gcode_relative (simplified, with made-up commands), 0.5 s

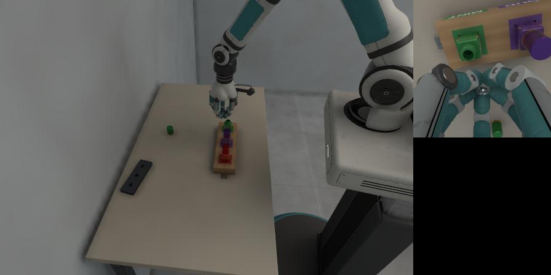R 506 -134 127, 1 0 -100, 81 58 1, 10, tips 0 -12 146, 12 -4 146, 8 12 146, -8 11 146, -12 -3 146. Base. Camera 322 670 771, 22 -69 -68, -96 -29 -2

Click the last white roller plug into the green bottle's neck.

G91 G1 X-15.0 Y-16.0 Z-6.3 A0.1 B0.3 C7.6 S19.1
